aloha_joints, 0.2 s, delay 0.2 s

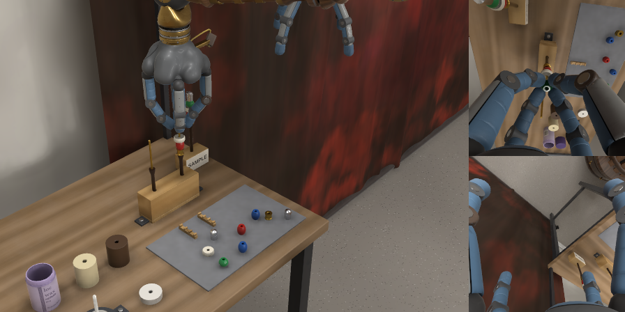R joints 16 18 -21 91 7 -107 -83, 659 -231 278, 0 0 -100, 0 100 0, 195, tips 0 -110 179, 109 0 179, 0 109 179, -109 0 179. L joints -55 43 90 78 -44 -81 28, 669 171 198, 0 0 -100, -57 -82 0, 14, tips 0 16 179, 17 0 179, 0 -17 179, -17 0 180. Torso joints 744. Camera -237 864 852, 61 -57 -55, -68 -73 0
[-0.960, 0.754, 1.568, 1.369, -0.763, -1.421, 0.490, 0.07, 0.000, 0.016, 0.179, 0.017, 0.000, 0.179, 0.000, -0.017, 0.179, -0.017, 0.000, 0.180, 0.275, 0.306, -0.375, 1.580, 0.114, -1.862, -1.453, 1.00, 0.000, -0.110, 0.179, 0.109, 0.000, 0.179, 0.000, 0.109, 0.179, -0.109, 0.000, 0.179, 0.744]

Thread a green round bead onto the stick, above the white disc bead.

[-0.951, 0.738, 1.571, 1.328, -0.750, -1.385, 0.504, 0.00, 0.000, 0.012, 0.177, 0.010, -0.001, 0.176, 0.000, -0.009, 0.175, -0.009, 0.000, 0.176, 0.275, 0.306, -0.375, 1.580, 0.114, -1.862, -1.453, 1.00, 0.000, -0.110, 0.179, 0.109, 0.000, 0.179, 0.000, 0.109, 0.179, -0.109, 0.000, 0.179, 0.744]
